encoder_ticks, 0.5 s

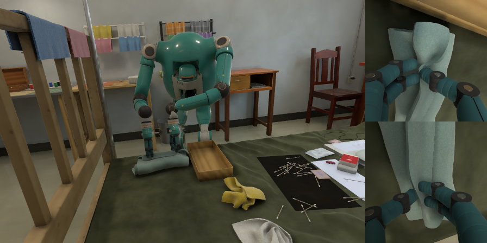R joints 43 21 -15 88 18 -77 9, 531 -179 82, 30 8 -95, 91 28 31, 2, tips 0 -19 143, 12 -3 145, -12 4 143. L joints 74 12 -68 72 28 -81 -74, 475 -43 80, 26 8 -96, 83 48 27, 1, tips 0 0 141, 12 -20 146, -12 -16 145. Torso joints 351. Base. Camera 1486 151 597, -94 -14 -32, -12 99 -6
2532,2287,1874,3053,2254,1173,2146,2,0,-19,143,12,-3,145,-12,4,143,2886,2190,1270,2868,2368,1126,1206,1,0,0,141,12,-20,146,-12,-16,145,351,0,0,2048

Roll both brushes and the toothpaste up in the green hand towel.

2446,2301,1876,3137,2235,1218,2153,0,0,5,132,12,-22,133,-12,-10,136,2863,2176,1232,2910,2302,1098,1270,0,0,-19,129,12,2,137,-12,2,137,351,0,0,2048
